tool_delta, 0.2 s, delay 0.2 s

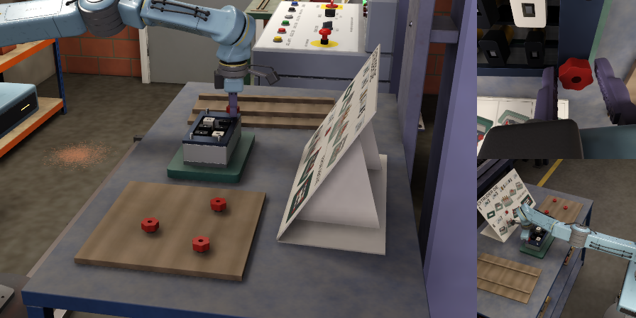R -11 517 1358, 0 100 0, -7 0 100, 37. Base. Camera 615, 0 43 90, 100 0 0

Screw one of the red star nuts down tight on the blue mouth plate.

R485507500500500396501 B500500500
